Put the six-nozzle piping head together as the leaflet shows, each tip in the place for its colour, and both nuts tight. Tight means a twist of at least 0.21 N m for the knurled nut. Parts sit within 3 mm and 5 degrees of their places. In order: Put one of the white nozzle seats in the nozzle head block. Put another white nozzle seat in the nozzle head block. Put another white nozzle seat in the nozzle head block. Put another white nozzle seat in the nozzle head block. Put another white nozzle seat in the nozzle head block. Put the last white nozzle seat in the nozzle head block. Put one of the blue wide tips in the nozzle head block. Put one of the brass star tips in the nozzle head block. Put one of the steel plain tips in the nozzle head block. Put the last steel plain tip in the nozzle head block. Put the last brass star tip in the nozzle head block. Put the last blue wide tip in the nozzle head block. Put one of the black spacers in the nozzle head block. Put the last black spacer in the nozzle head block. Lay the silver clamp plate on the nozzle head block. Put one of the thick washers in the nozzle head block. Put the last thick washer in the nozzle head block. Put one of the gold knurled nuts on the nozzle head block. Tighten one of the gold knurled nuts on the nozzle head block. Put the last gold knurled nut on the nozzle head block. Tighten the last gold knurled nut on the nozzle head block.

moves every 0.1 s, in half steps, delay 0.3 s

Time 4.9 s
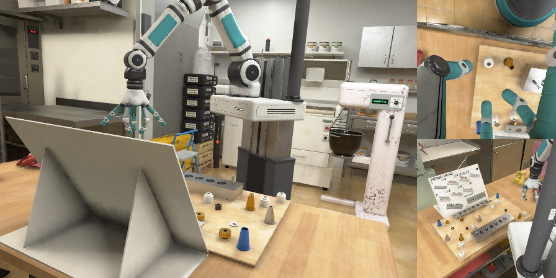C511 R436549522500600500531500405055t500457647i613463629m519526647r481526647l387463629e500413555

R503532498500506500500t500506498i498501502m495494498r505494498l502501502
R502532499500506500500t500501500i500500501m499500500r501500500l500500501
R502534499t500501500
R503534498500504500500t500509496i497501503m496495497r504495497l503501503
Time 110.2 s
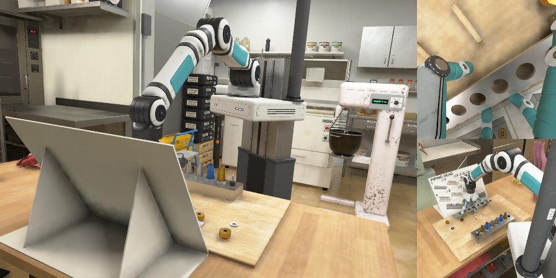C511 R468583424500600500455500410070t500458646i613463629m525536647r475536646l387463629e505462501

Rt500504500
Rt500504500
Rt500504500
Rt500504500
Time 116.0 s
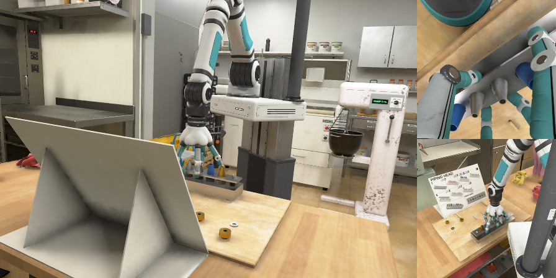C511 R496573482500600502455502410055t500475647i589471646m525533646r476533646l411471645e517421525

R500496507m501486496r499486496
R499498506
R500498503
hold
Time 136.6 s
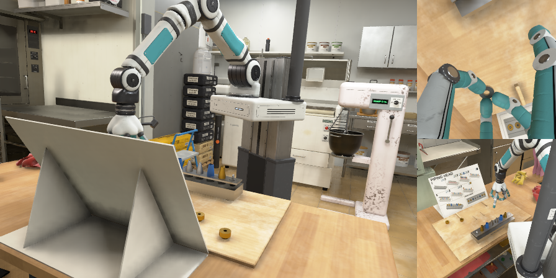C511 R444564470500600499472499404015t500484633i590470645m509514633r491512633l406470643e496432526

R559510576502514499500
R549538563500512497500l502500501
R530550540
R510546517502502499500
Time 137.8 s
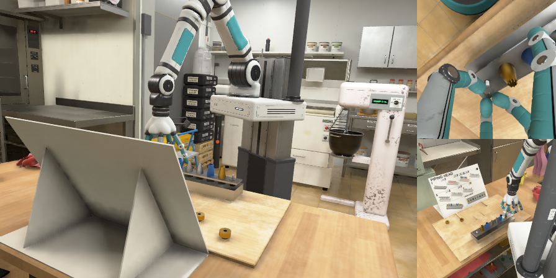C511 R465568497501600500456501410015t500484633i589471645m509513633r491512633l410471645e503420537

R501508502
R500506503
R500504503
R500502503
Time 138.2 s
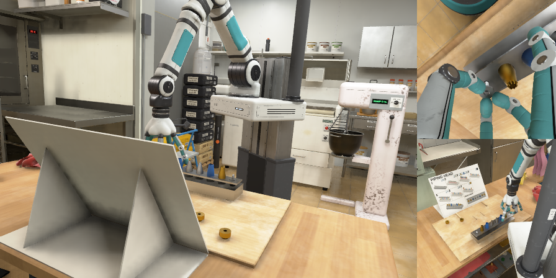C511 R465569497501600500456501410015t500484633i589471645m509513633r491512633l410471645e502420536

hold
hold
hold
R501506502
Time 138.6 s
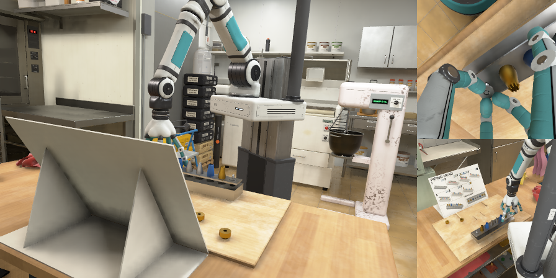C511 R465571497501600500456501410015t500484633i589471645m509513633r491512633l410471645e502421535

R501514502
R502516503
R501512504t500509492m497492495
R500506503
hold
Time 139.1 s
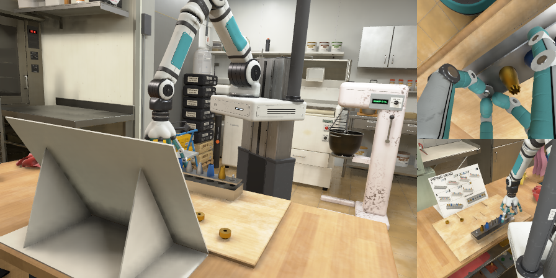C511 R465572496501600500456501410015t500484633i590471645m509513633r491512633l410471645e501422534

hold
hold
hold
hold
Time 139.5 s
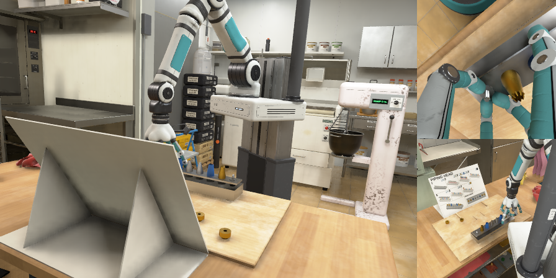C511 R465574497501600500456501410016t500484633i590470645m509513633r491512633l410471645e500423534

Rt500508494i500501500m498493495r504495496
R501496502t500503497m499497498r502498498
Rt500499500i500501500m500501500r499500500
Ri500501500r499501500
Rt500499500m501501500
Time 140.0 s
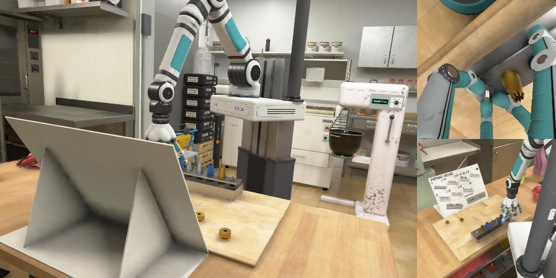C511 R465574497501600500456501410016t500484633i590470645m509513633r491512633l410471645e500423534

Rt500498500m501501500r499502500
R500490503t500497500m502502500r498502500
R500480503t500494500i505499498m504505500r496505500l495498497
R500470503t500494500i507499497m504505500r496506500l487496492
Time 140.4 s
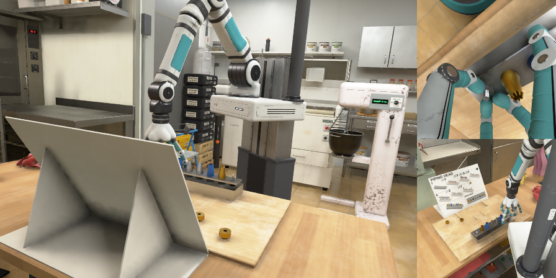C511 R465574497501600500456501410018t500483633i590469645m510514633r490513633l410471645e500423534

R502468503i516496490l487496492
R502464503l486496490
R501462502i510497492l489496491
R500460503498500501500i508497493l491497493
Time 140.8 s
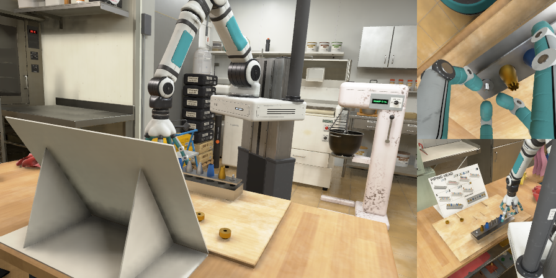C511 R465569497500600500456500410030t500477633i596468642m513519633r487518633l402468641e502421535

R500462503i506498494
R500474503i505499496
hold
Ri501500499
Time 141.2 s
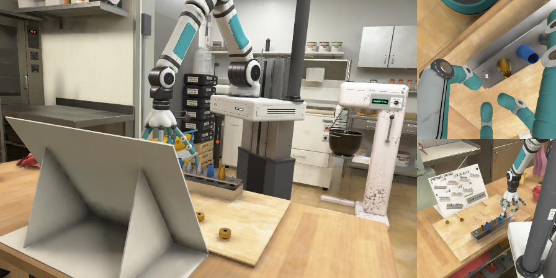C511 R465561497500600500456500410033t500476633i609464632m514520633r486520633l389464630e506417539

hold
hold
Rt500492506m505506506r495506506
Rt500474515m517522515r484522515
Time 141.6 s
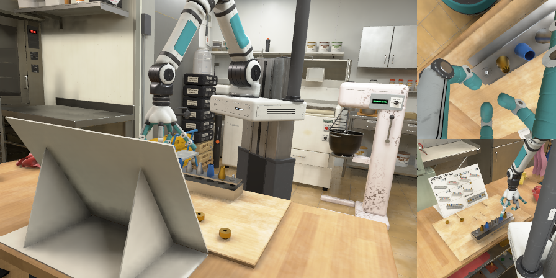C511 R465559497500600500456500410033t500476633i612464629m514520633r486520633l388463630e507415541

Rt500450515m529539515r471539515l500500499
Rt500450507m529540507r471540507
Rt500464499m523532499r477532499l499500499
Rt500482497
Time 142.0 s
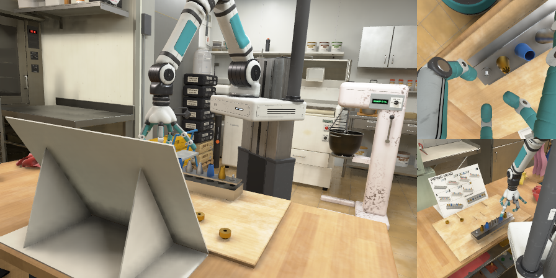C511 R465559497500600500456500410068t500458645i613464629m525534645r476534645l388463630e507415541

Rm505508497
Rt500497499m501502499
hold
R503496500t500505500m499499500r501499500
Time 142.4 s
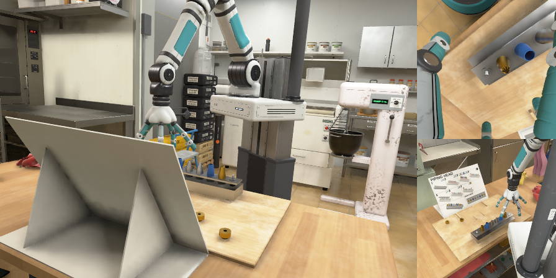C511 R465559497500600500456500410158t500412647i613464629m552572648r448572647l387463629e507415541

R510490487500502500500t500510500m497496500r503496500
R520484470500506500500t500512500m495493500r505493500
R530488453500508500500t500510499m495492499r506492499
R534496442500510500500t500507499m494492499r506492499
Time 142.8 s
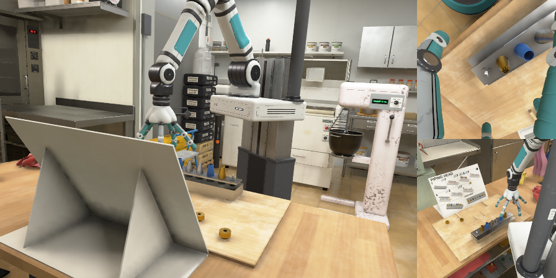C511 R465559496500600500455500410158t500414647i613464629m552572647r448572647l387463629e507415541

R536502438500510500500t500505500m494492500r506492499
R537504435500508500500t500504500m494492500r506492500
R538506437499508498500t500504500m494491500r506492500
R536508438497510500500t500506500m494491500r506492500
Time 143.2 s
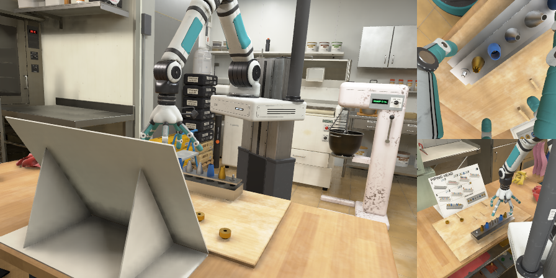C511 R472558485500600500450500414134t500427646i613464629m545561646r456561647l387463629e511416537

R536510438498510501500t500507500m493491500r506491500
R536510438500510500500t500508500m493491500r507491500
R537510440499510498500t500508500m493491500r507491500
R536510438497510500500t500508500m493491500r507491500
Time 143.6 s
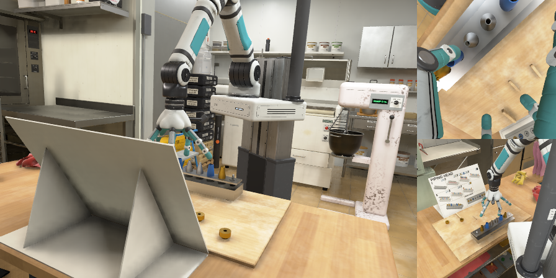C511 R480560470500600500444500417113t500433646i613464629m537551647r463551647l387463629e513419529

R538510437497510500500t500507500m493491500r507491500
R539512439500508500500t500508500m493490500r507490500
R537514440500508500500t500509500m493490500r507490500
R536514438497510500500t500510500m493490500r507490500
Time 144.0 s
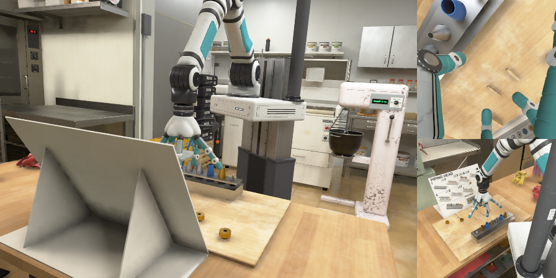C511 R488562456500600500437500422088t500443646i613464629m529540647r471540647l387463629e516425521

R536512438497510500500t500511500m493491500r507491500
R536512438499510498500t500511500m497496500r503495500
R535514439500510500500t500511500m497495500r503495500
R535516439498508501500t500511500
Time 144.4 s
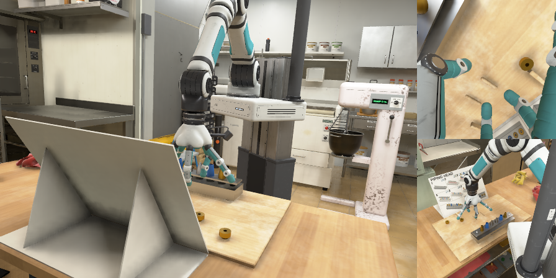C511 R496566441500600500432500427061t500455646i613464629m520528647r479529647l387463629e519432512

R537516440497508500500t500501499m499498499r501498499
R537514440497510500500t500504498i498500502m496495498r504495498l502501502
R537516440498510501500t500503500i500499500m499500500r501499500l500500501
R536518441500510500500t500502501
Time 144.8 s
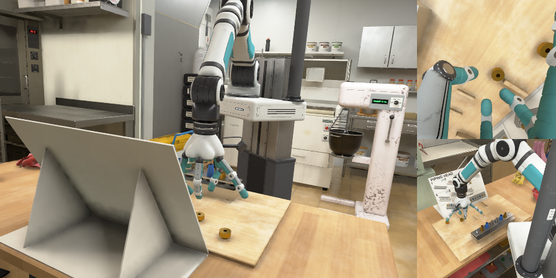C511 R504570427500600500427500432043t500468646i613464629m517523647r483523647l387463629e523441505

R535520439499508498500t500502501i501500499
R534520442497508500500t500502499i500501500m499498499r501499499
R530520453498508501500t500507497i495502504m496494497r504495497l502500502
R522516466498506501500t500501500i501500500m501500500r499501500l499499499
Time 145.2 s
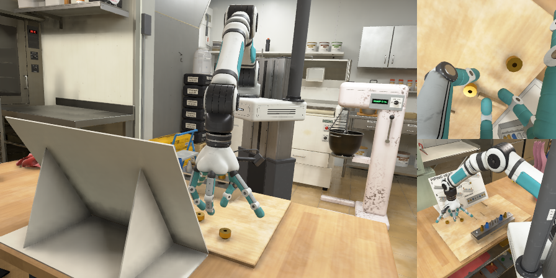C511 R512574413500600501422500438039t500470646i613463629m515522646r484521646l387464630e527452497

R512508483
Rt500498502
R500498503499500498500l499500499
hold
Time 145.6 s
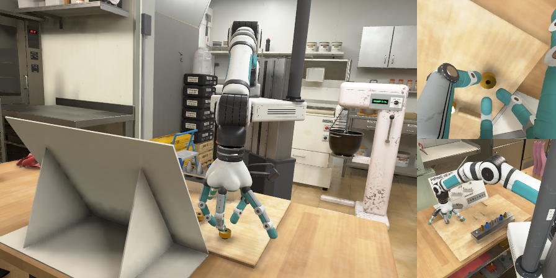C511 R518578403499600500419500442034t500474645i612464630m514520645r486520645l389463630e530465492

hold
R501504504l498500498
R501512504
R500518503
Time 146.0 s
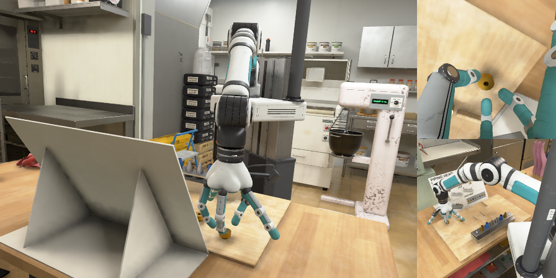C511 R518579403500600500419500442038t500473647i613463629m516522646r484522646l389464631e530466492

R500516503t500502500m499499500r501499500l498499498
R500512503t500505500m497497500r502497500
R501506502t500505500
R502502503t500505500m498497500r503497500
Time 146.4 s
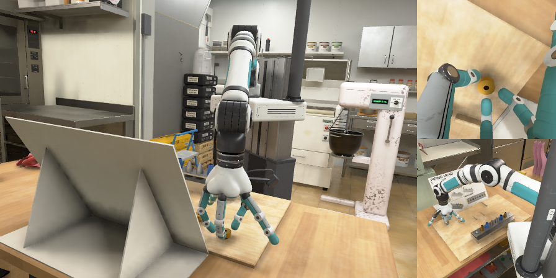C511 R518582403500600500419500442038t500473647i613463629m516522646r484522646l389464631e530468491

Rt500505500m498496500r503497500
Rt500503500m498496500r503497500
Rt500499500m497496500r502496500
Rm500501500r502496500
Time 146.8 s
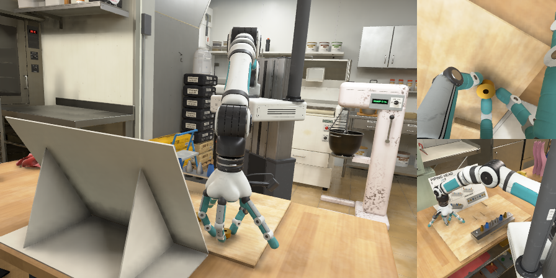C511 R518584403500600500419500442029t500479647i613463629m513519646r486519646l388464630e530469491

Rt500506498i499500501m498498499r501498499
Rt500511495i495501505m497495497r503497497l502501502
R501494504i494502505m496494497r503497497l506502505
R501480512500498500500i494502505r503495497l508503507
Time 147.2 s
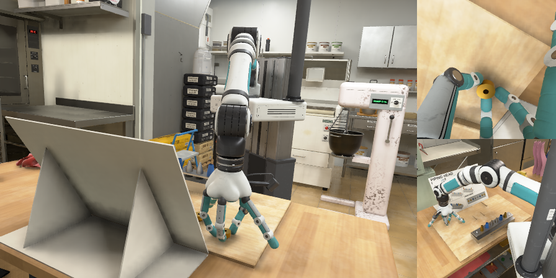C511 R518584403500600500419500442026t500478647i613463629m512517647r488516647l388464630e530469491

R502462523500494500500t500507497i494502505m496493496l508502506
R507452547500486500500i494502505l504501503
R511450572500480500500i494502505r504495497l502501501
R515450586500476500500i494502504
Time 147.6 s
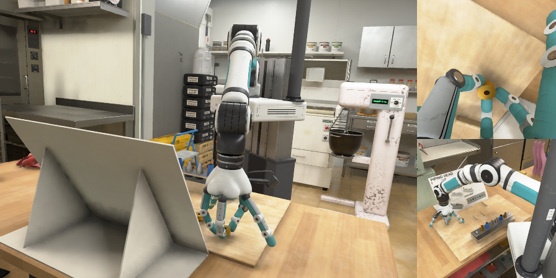C511 R518581404500600500419500441024t500482646i607465634m512517647r488517646l396466637e530467491

R513454590500476500500t500509495m496493496r505494496l499500499
R514458592500474500500t500510495m496492496
R514460592503474500500i496501502r505494496
R515462594503474500500t500510495i495502503m495491495
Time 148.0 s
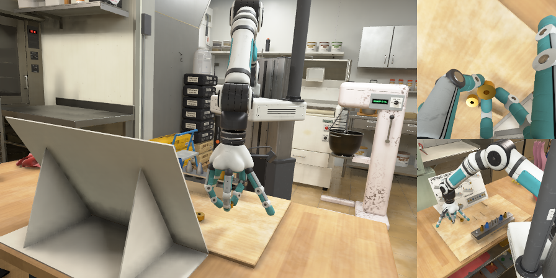C511 R520571420500600499430500429023t500481646i599468640m511517646r488516646l403469642e531447499

R515466594500474500500i495502503
R515470594500474500500i496501502
R513476595503474500500
R515488594503474500500
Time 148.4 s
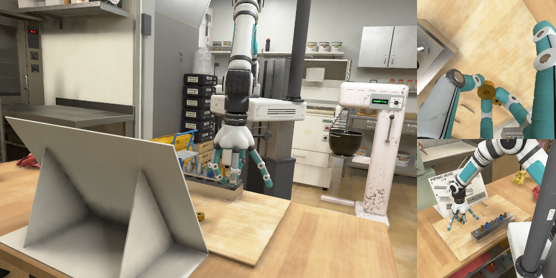C511 R523563440500600499445499416023t500482646i595469643m512516646r489516646l405469643e533430511

R515502586502476499500i498501501
R510518560502484499500t500509496i498501501m496493496r504496497
R503528530500492500500t500507497m497494497r504497498
R500522510i498501500
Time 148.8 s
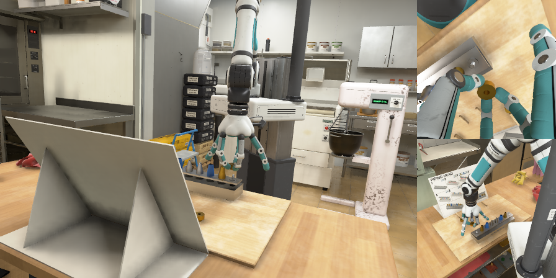C511 R526559460500600500463499407023t500482646i591470644m512516646r489516646l405469643e535418523

hold
Rr503496498
hold
R501498504
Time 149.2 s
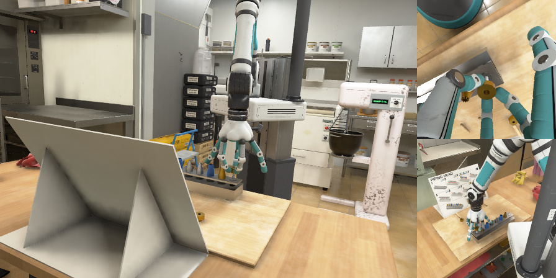C511 R527564466500600499468500405023t500481647i589471645m512516646r489517646l405469643e535417524

R502502503
R502504503
R502506503
R500506503
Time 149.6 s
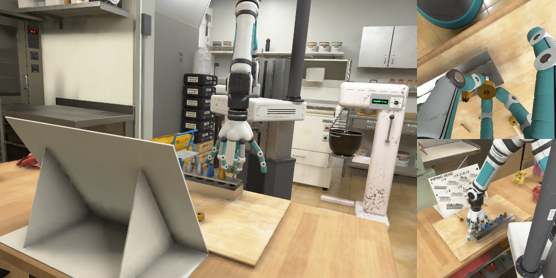C511 R527564466500600500468500405023t500481647i588472645m512516646r489517646l405469643e535417524

R500504503
R500504503
hold
hold
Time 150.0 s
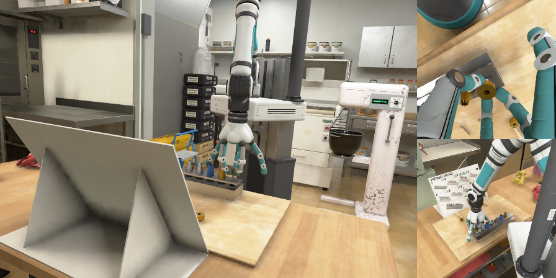C511 R527566466500600500468500405023t500481647i588472645m512516646r489517646l405469643e535418523

hold
R501502502
R501506502
R500506503
R500504503500502500500
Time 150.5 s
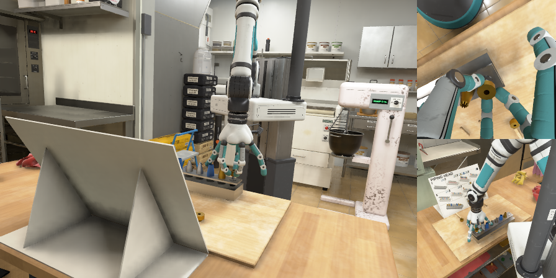C511 R527567466500600500468500405023t500481647i588472645m512516646r489517646l405469643e534419522

R500502503500514500500
R501500502500528500500
R501500502500534500500
R501500502498534501500
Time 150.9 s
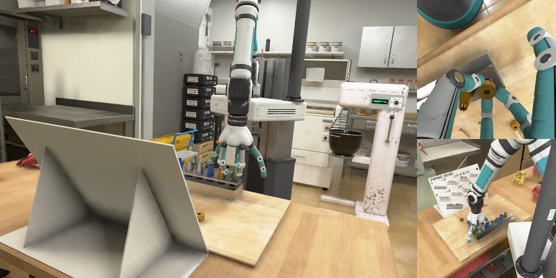C511 R527568466500600500468500405023t500481647i588472645m512516646r489517646l405469643e534420521

R500500503498534501500t500509495m495493496r503494497
R500498503500534500500t500510495m495492496r504494497
R501498502500534500500t500511494m494492495r504493496
R501500502500532500500t500508496m496494496r503495497l497499498
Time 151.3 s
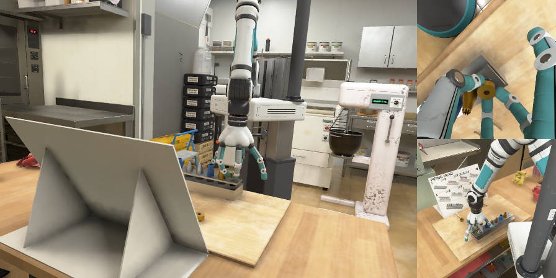C511 R527568466500600500447499415023t500481647i588472645m512516646r489517646l405469643e534420521

R500498503500518500500t500503499m499498499r501498499l499500499
R500496503500506500500t500499500m501500500r500501500l499500500
hold
Rt500499500m500501500r499501500l498499499
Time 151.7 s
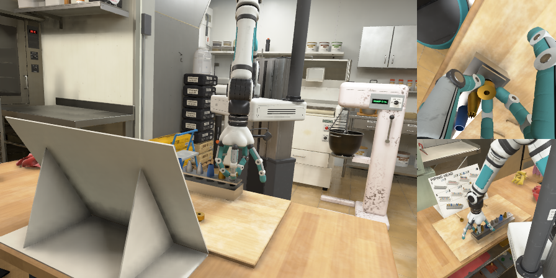C511 R527568466500600500427500432023t500482646i588472645m512516646r489517646l405469643e535420521

R500498503500502500500m500501500
R498498501t500496500i504499498m502503500r497502500l497499498
R490498503t500491499i510497495m504505500r495505500l493497495
R479498506500498500500t500489499i517494490m505508500r493508500l492497494
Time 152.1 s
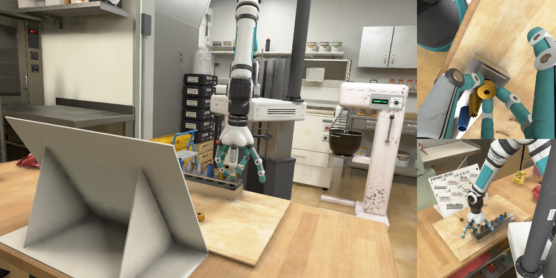C511 R527568466500600500425500434027t500480647i588472645m514517647r489518646l404469643e535420521

R461498504t500489500m506509500r492509501l488496491
R450498500i510496493l492498494
R466498491i508498494r497503500l494498495
R492498483i507498495l496499497
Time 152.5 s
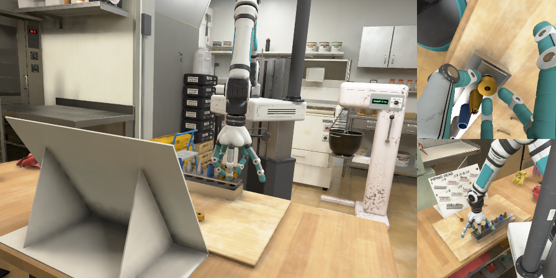C511 R525568466500600500425500434040t500471646i598468640m517522646r484523646l400467640e533420521

R516498491l496499497
R529498498i502499498
R533498490l496498496
R527498480
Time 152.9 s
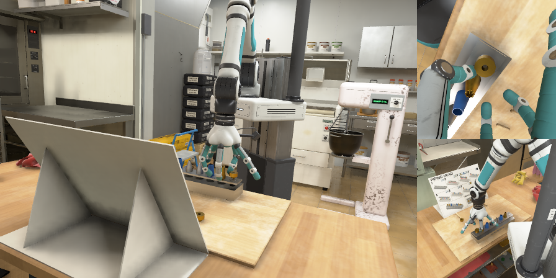C511 R518568464500600500425500434055t500464647i611464631m521529647r479529646l393466635e530421520

R514498472t500503499i502499498
R500496470t500505499l496499496
R485496474
R479496478t500507498
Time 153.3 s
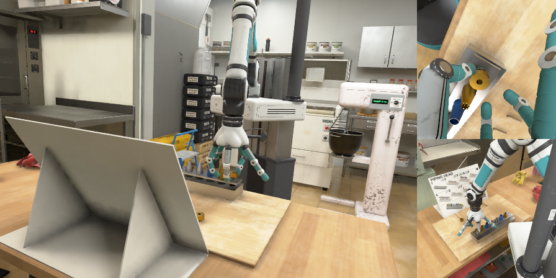C511 R523568463500600501425500434057t500461647i611464631m521529647r479529646l390464632e533422519

R490498483t500509497
R506500491t500510497
R528498514
R537496540t500499501
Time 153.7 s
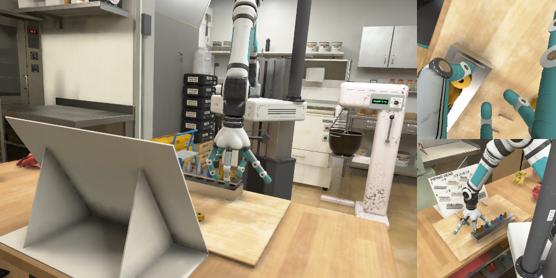C511 R522568456500600500425500434058t500460648i613463629m521529647r479529646l390464631e532424517

R515498556t500496501
R483498560t500496501
R457498539
R447500509
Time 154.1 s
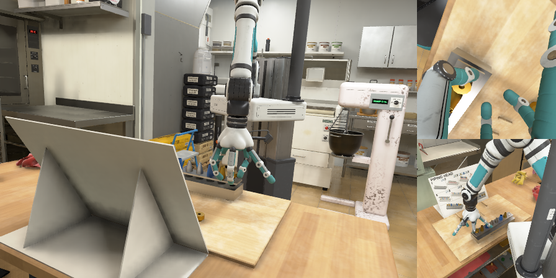C511 R526568459500600500425500434052t500469645i613463629m521529647r479529646l389464631e534422518

R464500489
R492500483
R516498491
R529496498
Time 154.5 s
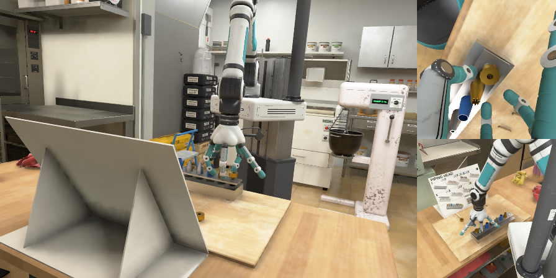C511 R519568466500600500425500434055t500465646i613463629m521529647r479529646l389464631e530420521

R533496490
R527498480t500501500
R514498472
R499498468t500504499
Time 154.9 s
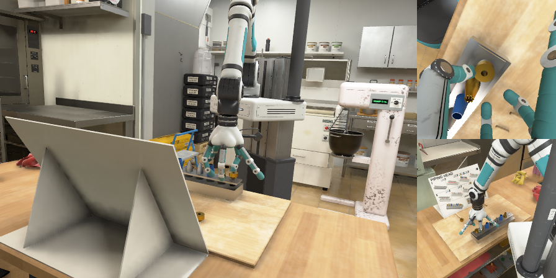C511 R520568465500600501425500433056t500463647i613463629m521529647r479529646l389464631e531421520

R485498474t500505499
R477496480t500507498
R490498483t500509498
R507498490t500510497
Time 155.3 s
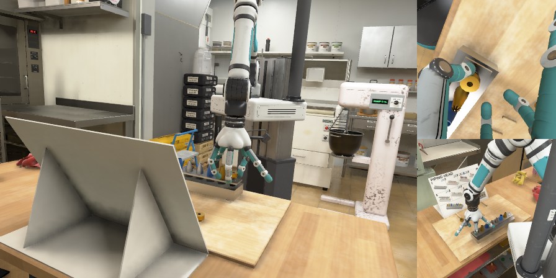C511 R524568459500600501425500434058t500460648i613463629m521529647r479529646l389464631e533423518

R528498514
R537498540t500499500
R515498556t500497501
R483498560t500496501
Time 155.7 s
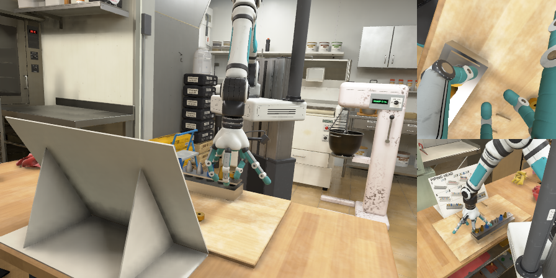C511 R523568455500600500425500434053t500467646i613463629m521529647r479529646l389464631e532424516

R457498539t500498501
R447498509
R464500489
R492500483
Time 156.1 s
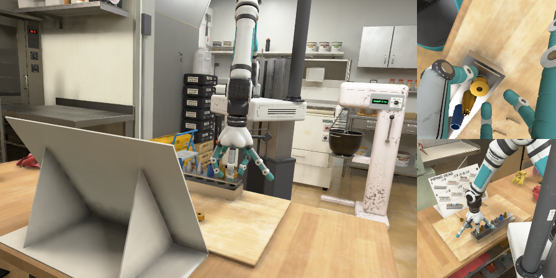C511 R525568465499600500425500434054t500466646i613463629m521529647r479529646l389464631e533420521

R516498491
R527496500
R530496490
R527498480
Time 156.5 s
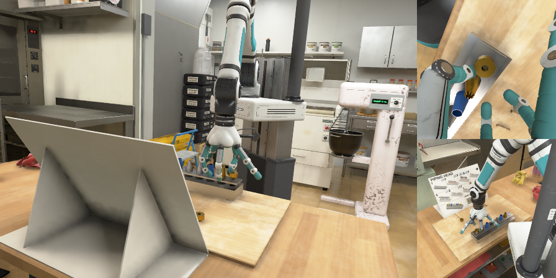C511 R518569464500600500425500434055t500465647i613463629m521529647r479529646l389464631e530421520

R516498471t500503499
R502498469t500504498
R485498474t500506498
R477496480t500507498
